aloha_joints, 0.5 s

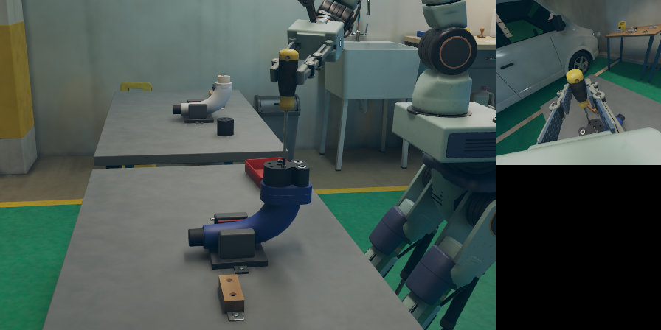R joints 7 11 24 137 125 49 24, 473 316 337, 50 82 -27, 86 -52 2, 32. Torso joints 345. Base. Camera 688 1253 476, -15 -94 -30, -99 15 2
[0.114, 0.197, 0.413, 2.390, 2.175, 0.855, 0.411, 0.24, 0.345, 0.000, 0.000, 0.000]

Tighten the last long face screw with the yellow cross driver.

[0.141, 0.121, 0.411, 2.347, 2.042, 0.841, 0.583, 0.00, 0.345, 0.000, 0.000, 0.000]
